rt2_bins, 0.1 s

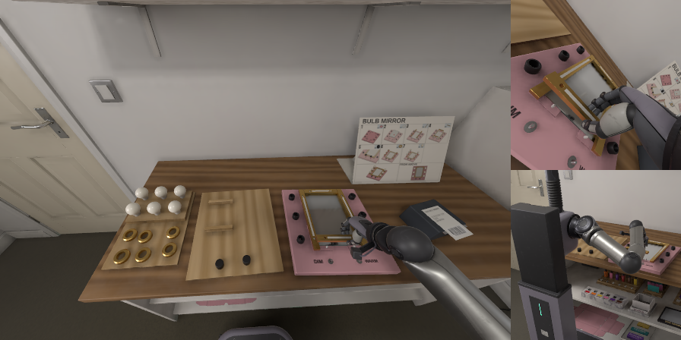R 364 -306 83, 1 3 -100, 100 -3 1, 16, tips 13 25 104, 20 53 105, 5 53 105, -8 37 47. Base. Head -3 43. Camera 132 -7 600, 73 -4 -68, -5 -100 0

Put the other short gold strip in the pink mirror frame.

0 128 128 123 128 128 128 252 128 129 128 128 128 128 128 127 127 128 127 129 128 128 128 128 128
